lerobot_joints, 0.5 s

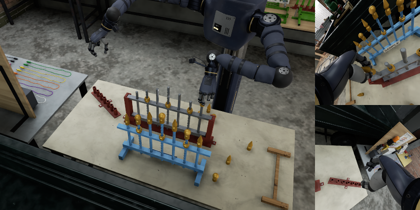R joints 110 55 -113 79 -107 62 -125, 661 -421 423, 0 0 -100, 90 -43 0, 40, tips 15 19 124, 24 74 125, 6 74 125, -10 41 66, -22 40 59. L joints 75 42 -86 123 41 -100 101, 493 160 312, -1 2 -100, -91 -41 0, 9, tips 15 -33 124, 24 -55 125, 7 -59 126, -11 -43 56, -22 -42 51. Torso joints 851. Base. Camera 1344 648 1252, -51 -48 -71, -68 74 -1
{"right_j1.pos": 110.2, "right_j2.pos": 55.0, "right_j3.pos": -112.9, "right_j4.pos": 79.2, "right_j5.pos": -107.3, "right_j6.pos": 62.3, "right_j7.pos": -124.9, "right_grip.pos": 42, "right_thumb_x.pos": 14.9, "right_thumb_y.pos": 19.2, "right_thumb_z.pos": 124.2, "right_index_x.pos": 23.9, "right_index_y.pos": 74.4, "right_index_z.pos": 125.0, "right_middle_x.pos": 6.1, "right_middle_y.pos": 74.4, "right_middle_z.pos": 125.4, "right_ring_x.pos": -9.6, "right_ring_y.pos": 40.6, "right_ring_z.pos": 66.1, "right_little_x.pos": -21.7, "right_little_y.pos": 39.6, "right_little_z.pos": 59.2, "left_j1.pos": 75.2, "left_j2.pos": 41.7, "left_j3.pos": -86.1, "left_j4.pos": 122.6, "left_j5.pos": 41.4, "left_j6.pos": -100.3, "left_j7.pos": 100.5, "left_grip.pos": 9, "left_thumb_x.pos": 14.9, "left_thumb_y.pos": -32.9, "left_thumb_z.pos": 124.3, "left_index_x.pos": 24.0, "left_index_y.pos": -54.7, "left_index_z.pos": 125.1, "left_middle_x.pos": 6.8, "left_middle_y.pos": -59.2, "left_middle_z.pos": 126.5, "left_ring_x.pos": -10.5, "left_ring_y.pos": -43.4, "left_ring_z.pos": 56.0, "left_little_x.pos": -21.7, "left_little_y.pos": -41.7, "left_little_z.pos": 50.9, "t1.pos": 851.4, "forward.pos": 0.0, "left.pos": 0.0, "turn_left.pos": 0.0}

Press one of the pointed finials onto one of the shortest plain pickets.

{"right_j1.pos": 110.2, "right_j2.pos": 55.2, "right_j3.pos": -112.9, "right_j4.pos": 79.4, "right_j5.pos": -107.4, "right_j6.pos": 62.3, "right_j7.pos": -124.8, "right_grip.pos": 42, "right_thumb_x.pos": 15.0, "right_thumb_y.pos": 19.1, "right_thumb_z.pos": 124.2, "right_index_x.pos": 23.9, "right_index_y.pos": 74.5, "right_index_z.pos": 124.9, "right_middle_x.pos": 6.1, "right_middle_y.pos": 74.8, "right_middle_z.pos": 125.4, "right_ring_x.pos": -9.6, "right_ring_y.pos": 40.6, "right_ring_z.pos": 66.2, "right_little_x.pos": -21.6, "right_little_y.pos": 39.5, "right_little_z.pos": 59.3, "left_j1.pos": 72.4, "left_j2.pos": 41.6, "left_j3.pos": -89.5, "left_j4.pos": 120.7, "left_j5.pos": 37.3, "left_j6.pos": -96.6, "left_j7.pos": 102.1, "left_grip.pos": 0, "left_thumb_x.pos": 15.5, "left_thumb_y.pos": -49.8, "left_thumb_z.pos": 118.9, "left_index_x.pos": 22.5, "left_index_y.pos": -49.0, "left_index_z.pos": 123.0, "left_middle_x.pos": 5.3, "left_middle_y.pos": -45.9, "left_middle_z.pos": 120.2, "left_ring_x.pos": -10.7, "left_ring_y.pos": -43.6, "left_ring_z.pos": 55.8, "left_little_x.pos": -21.2, "left_little_y.pos": -41.7, "left_little_z.pos": 50.7, "t1.pos": 852.3, "forward.pos": 0.1, "left.pos": 0.0, "turn_left.pos": 0.0}
